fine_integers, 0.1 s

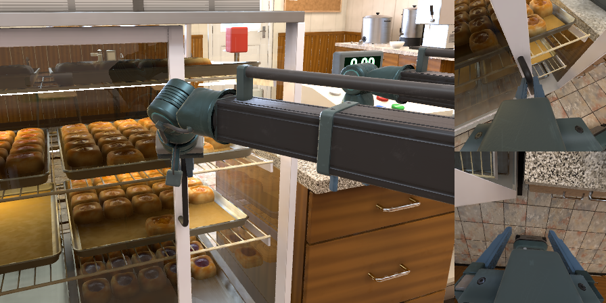R 761 59 931, 0 0 -100, 0 -100 0, 80. L 800 441 1000, 67 -24 -71, -33 -94 1, 12. Camera 12 671 1312, 88 -36 -31, -38 -92 0
76126,5901,93063,-31411,-3,21,8000,79952,44149,100025,27483,-4622,11342,1173

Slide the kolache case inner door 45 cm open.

76118,5930,93058,-31413,-3,2,8000,79896,50403,100010,27610,-4418,11391,29
